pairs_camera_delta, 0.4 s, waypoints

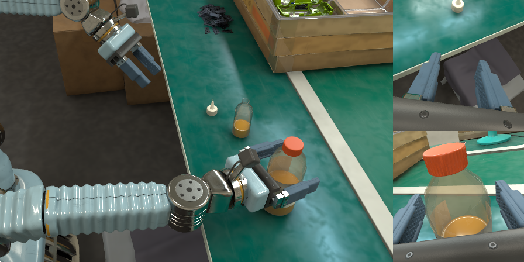R 178 64 785, 87 -24 43, 47 63 -61, 94. L -114 -134 1023, 67 70 25, -40 62 -67, 47. Camera 1435, 4 -72 -69

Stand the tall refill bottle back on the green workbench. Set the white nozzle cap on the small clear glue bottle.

R: position x=-79 y=+7 z=-29 rotation rx=-0.3 ry=-0.2 rz=-0.5 | L: position x=+37 y=+11 z=-8 rotation rx=+0.0 ry=+0.1 rz=+0.2
